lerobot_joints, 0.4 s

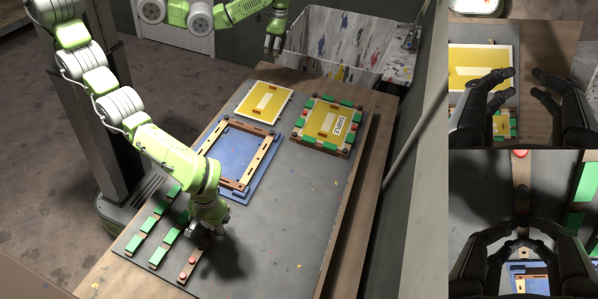R joints 19 17 40 42 143 126 -62, 571 -333 50, 0 14 -99, -100 0 0, 10, tips 19 -11 144, 18 14 145, -18 5 144, -18 -3 145. L joints 30 -6 66 59 105 165 -15, 455 412 152, 0 0 -100, 0 100 0, 24, tips 18 20 146, 18 -20 147, -18 -20 147, -18 20 147. Torso joints 727. Base. Camera 800 -720 813, -31 62 -72, 89 45 0
{"right_j1.pos": 19.2, "right_j2.pos": 17.1, "right_j3.pos": 39.9, "right_j4.pos": 41.5, "right_j5.pos": 143.3, "right_j6.pos": 125.9, "right_j7.pos": -62.2, "right_grip.pos": 8, "right_thumb_x.pos": 18.7, "right_thumb_y.pos": -11.4, "right_thumb_z.pos": 144.2, "right_index_x.pos": 18.4, "right_index_y.pos": 14.4, "right_index_z.pos": 145.1, "right_middle_x.pos": -18.4, "right_middle_y.pos": 5.1, "right_middle_z.pos": 144.2, "right_ring_x.pos": -18.4, "right_ring_y.pos": -3.4, "right_ring_z.pos": 144.6, "left_j1.pos": 29.9, "left_j2.pos": -6.4, "left_j3.pos": 66.0, "left_j4.pos": 58.8, "left_j5.pos": 104.5, "left_j6.pos": 165.1, "left_j7.pos": -15.5, "left_grip.pos": 19, "left_thumb_x.pos": 18.4, "left_thumb_y.pos": 19.9, "left_thumb_z.pos": 146.5, "left_index_x.pos": 18.4, "left_index_y.pos": -20.0, "left_index_z.pos": 146.8, "left_middle_x.pos": -18.4, "left_middle_y.pos": -20.0, "left_middle_z.pos": 146.8, "left_ring_x.pos": -18.4, "left_ring_y.pos": 20.1, "left_ring_z.pos": 146.9, "t1.pos": 726.5, "forward.pos": 0.0, "left.pos": 0.0, "turn_left.pos": 0.0}

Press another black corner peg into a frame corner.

{"right_j1.pos": 18.6, "right_j2.pos": 15.7, "right_j3.pos": 45.4, "right_j4.pos": 41.5, "right_j5.pos": 139.1, "right_j6.pos": 132.6, "right_j7.pos": -65.3, "right_grip.pos": 0, "right_thumb_x.pos": 18.6, "right_thumb_y.pos": 27.7, "right_thumb_z.pos": 114.6, "right_index_x.pos": 18.4, "right_index_y.pos": -38.9, "right_index_z.pos": 96.0, "right_middle_x.pos": -18.4, "right_middle_y.pos": -43.8, "right_middle_z.pos": 92.3, "right_ring_x.pos": -18.4, "right_ring_y.pos": 45.6, "right_ring_z.pos": 91.6, "left_j1.pos": 29.9, "left_j2.pos": -6.4, "left_j3.pos": 66.0, "left_j4.pos": 58.8, "left_j5.pos": 104.6, "left_j6.pos": 165.1, "left_j7.pos": -15.5, "left_grip.pos": 19, "left_thumb_x.pos": 18.4, "left_thumb_y.pos": 19.9, "left_thumb_z.pos": 147.2, "left_index_x.pos": 18.4, "left_index_y.pos": -20.3, "left_index_z.pos": 147.0, "left_middle_x.pos": -18.4, "left_middle_y.pos": -20.3, "left_middle_z.pos": 147.0, "left_ring_x.pos": -18.4, "left_ring_y.pos": 20.0, "left_ring_z.pos": 147.0, "t1.pos": 726.5, "forward.pos": -0.2, "left.pos": 0.0, "turn_left.pos": 0.0}
